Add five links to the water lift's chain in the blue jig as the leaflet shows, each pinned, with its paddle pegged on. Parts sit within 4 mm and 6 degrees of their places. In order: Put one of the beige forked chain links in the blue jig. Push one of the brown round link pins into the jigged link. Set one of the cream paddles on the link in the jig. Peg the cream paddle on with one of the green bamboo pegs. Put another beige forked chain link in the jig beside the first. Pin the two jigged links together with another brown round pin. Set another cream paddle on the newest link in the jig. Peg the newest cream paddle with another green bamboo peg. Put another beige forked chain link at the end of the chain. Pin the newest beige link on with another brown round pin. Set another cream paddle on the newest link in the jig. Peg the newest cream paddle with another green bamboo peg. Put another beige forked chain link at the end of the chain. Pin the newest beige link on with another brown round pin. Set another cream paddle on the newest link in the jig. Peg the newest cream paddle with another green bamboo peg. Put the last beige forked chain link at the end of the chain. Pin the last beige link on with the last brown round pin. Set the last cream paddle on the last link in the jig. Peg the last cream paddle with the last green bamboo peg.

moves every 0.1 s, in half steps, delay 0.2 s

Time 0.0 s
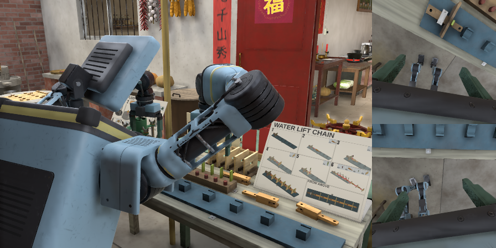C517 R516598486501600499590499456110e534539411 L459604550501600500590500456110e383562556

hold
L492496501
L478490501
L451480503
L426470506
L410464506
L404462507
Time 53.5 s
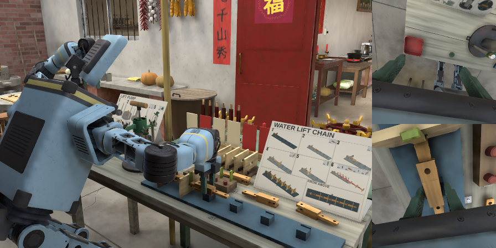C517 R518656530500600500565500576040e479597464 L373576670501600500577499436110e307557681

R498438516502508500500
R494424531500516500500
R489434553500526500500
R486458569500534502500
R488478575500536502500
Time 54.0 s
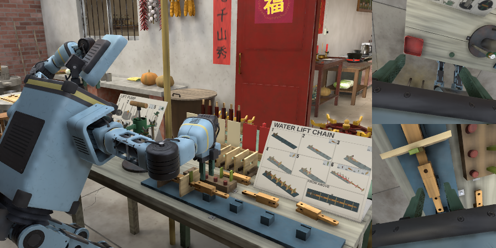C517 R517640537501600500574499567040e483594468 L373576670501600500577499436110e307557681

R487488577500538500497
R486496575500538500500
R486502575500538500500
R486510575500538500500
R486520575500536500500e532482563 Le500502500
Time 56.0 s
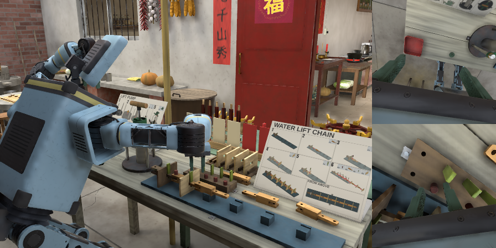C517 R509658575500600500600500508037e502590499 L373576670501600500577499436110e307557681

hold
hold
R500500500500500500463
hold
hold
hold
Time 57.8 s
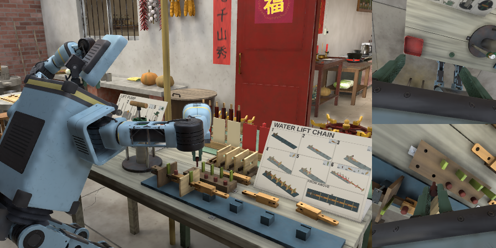C517 R509638573501600501600499505015e500585496 L373576670501600500577499436110e307557681

R503490436498538500500
R501498434500538500500
R501500434500540500500
R501500434500540500500
R501500436500538500500
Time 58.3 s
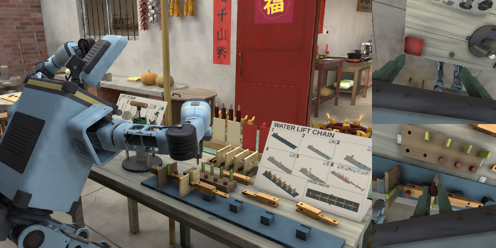C517 R510633556500600500595500470015e493589482 L373576670501600500577499436110e307557681

R501502434500538502500
R501510437500538502500
R500520445498534500500
R501528466498520500500
R500528486500508500500
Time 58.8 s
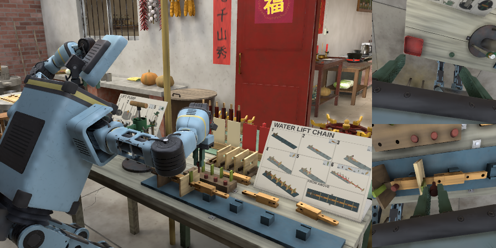C517 R510635539500600500579500438015e483595468 L373576670501600500577499436110e307557681

R500518498
R500506500
hold
hold
R502508500
R502516500
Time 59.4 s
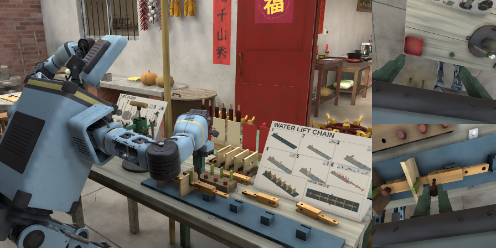C517 R510639537500600500576500435015e481596466 L373576670501600500577499436110e307557681

R500518500
R500516500
R500518500
R500522500
R500524500
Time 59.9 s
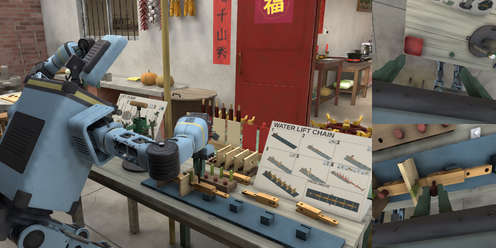C517 R510644537500600500576500435015e481596466 L373576670501600500577499436110e307557681

R500524500
R500520500e498506500
R500514500e498510500
R500508500e500502500
Re500498500
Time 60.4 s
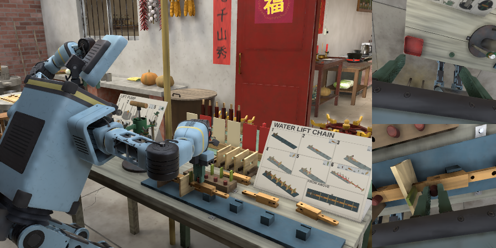C517 R510650537500600500576500435015e481597466 L373576670501600500577499436110e307557681

hold
hold
R500500500500500500514
hold
hold
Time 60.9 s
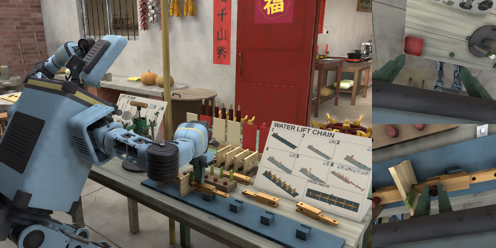C517 R510650537500600500576500435015e481597466 L373576670501600500577499436110e307557681

hold
hold
hold
R500484500
R502464502
R508442517
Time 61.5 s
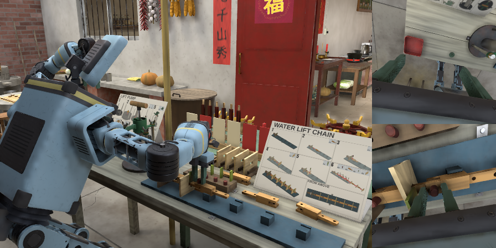C517 R510649537500600500576500435029e481597466 L373576670501600500577499436110e307557681

R515430538
R527450566
R538480588
R543496597
R541500599e550468592
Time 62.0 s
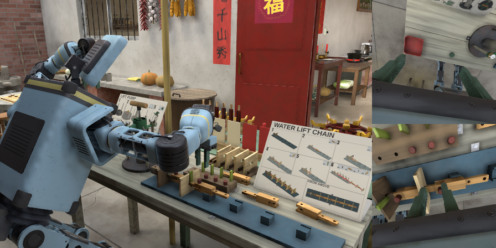C517 R516636551500600500576500435029e491591479 L373576670501600500577499436110e307557681

R541500599e543468595
R543500597500502498500e537474596
R543502599e530476601
R543500599500500498503
R543498597
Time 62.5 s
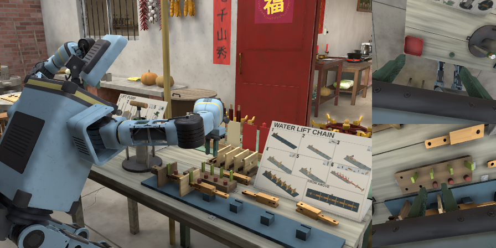C517 R526636575499600499576500435029e501585500 L373576670501600500577499436110e307557681

R543500599
R543500599
R541502597
R540504590e484502613
R537506582e476504614
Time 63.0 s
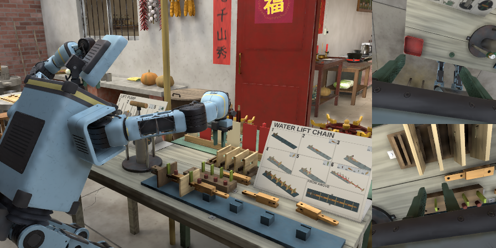C517 R537636603499600499576500435032e505582530 L373576670501600500577500436110e307557681

R528512560e475508589
R517522535
R512520514502502498500
hold
hold
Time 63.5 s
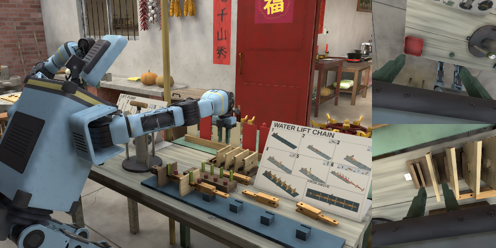C517 R544640619499600499576500435032e500584556 L373576670501600500577499436110e307557681

hold
R500512502
R500526502500498500500
R500540500
R502546500
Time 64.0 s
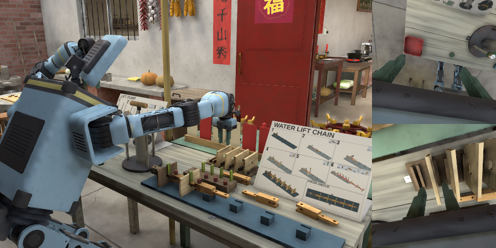C517 R545643619500600500576500435032e500586557 L373576670501600500577499436110e307557681

R502540500
R500526500
R498512500
R500504500
hold
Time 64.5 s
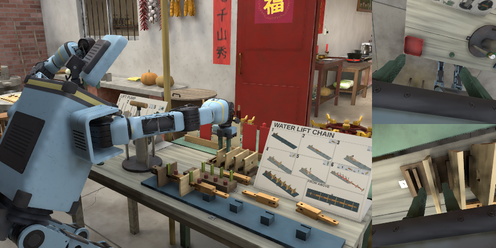C517 R545651619500600500576500435032e500590557 L373576670501600500577499436110e307557681

R500500500500500500468
hold
hold
hold
hold
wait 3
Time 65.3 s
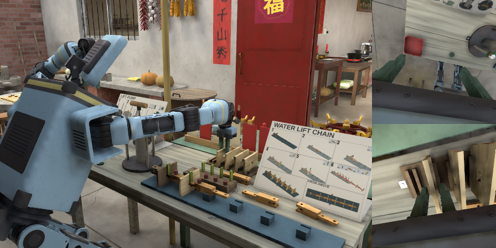C517 R545652619500600500576500435008e500590557 L373576670501600500577499436110e307557681

hold
hold
R500484500
R500466500
R499438496
R497416490
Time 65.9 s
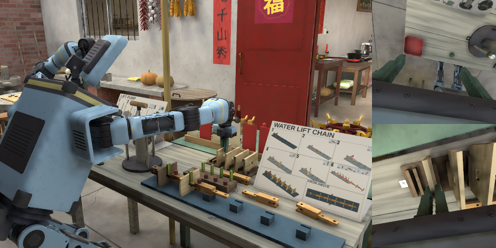C517 R545648619500600500576500435007e500589557 L373576670501600500577499436110e307557681

R498408473e506450469
R497420451e512454445
R496452425e518472412
R495482404e521488394
R494494398
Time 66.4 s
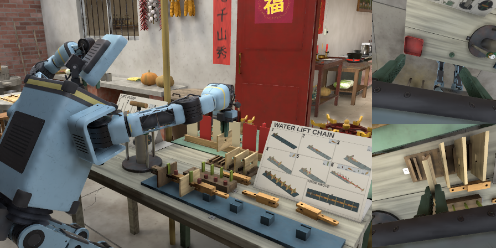C517 R544628609500600500576500435007e503578544 L373576670501600500577499436110e307557681

R492500396
R492500396
R492502398
R494500398
R494500396
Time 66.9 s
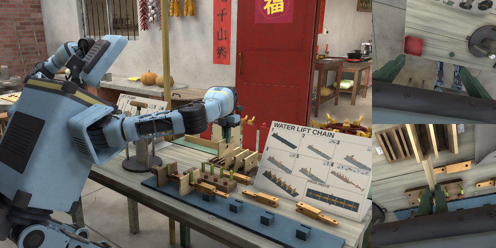C517 R542627580500600501576500435007e504580514 L373576670501600500577499436110e307557681

R494502396
R492502398
R492500400
R494500398
R494500398
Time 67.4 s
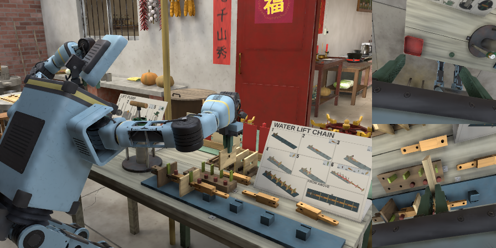C517 R541627552500600500576500435007e497586489 L373576670501600500577499436110e307557681

R492500398
R492500398
R494506400
R494526412
R496544429
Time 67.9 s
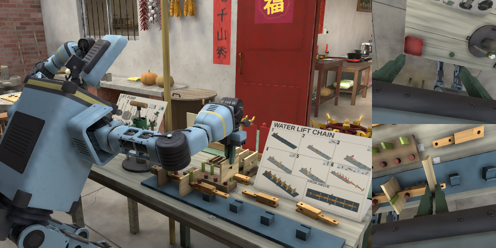C517 R539627526500600500576500435007e488592474 L373576670501600500577499436110e307557681

R498544457
R500536484e489514492
R500520498
hold
hold
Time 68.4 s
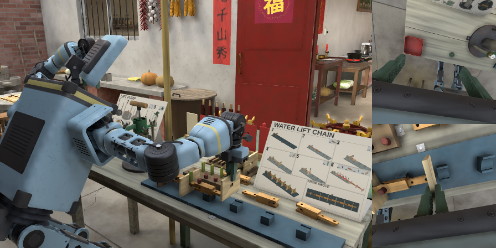C517 R538637513500600500576500435007e480596465 L373576670501600500577499436110e307557681

hold
R500516500
R500536500
R500550498
R500552500
R493538505
